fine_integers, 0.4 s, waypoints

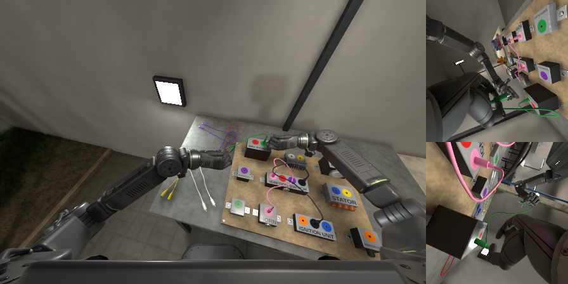R 552 -255 127, 75 51 -43, -54 84 5, 7, tips 17 26 91, 16 53 92, 5 38 53, -8 36 47, -18 36 43. L 426 -46 197, 75 -55 -37, 56 82 -10, 1, tips 15 -29 89, 16 -47 91, 5 -38 53, -8 -36 47, -18 -35 43. Base. Head 0 50. Camera 131 -1 620, 64 0 -77, 0 -100 0
55188,-25524,12724,-5443,19629,4176,707,1724,2553,9097,1552,5257,9154,546,3784,5300,-826,3630,4741,-1838,3558,4292,42557,-4612,19734,5195,19141,-4858,88,1466,-2900,8948,1573,-4710,9089,548,-3786,5287,-809,-3606,4716,-1822,-3499,4257,0,0,0,10,8734

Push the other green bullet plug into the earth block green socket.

42271,-29218,16469,-5343,20042,3562,3238,1237,903,9088,1253,6999,9159,545,3667,6189,-817,3479,5396,-1818,3295,4975,32223,-10444,10025,6524,18917,-5758,43,1651,-4371,8098,1893,-3303,8224,549,-3788,5279,-824,-3537,4706,-1794,-3502,4248,-18,-14,-1,-15,8737
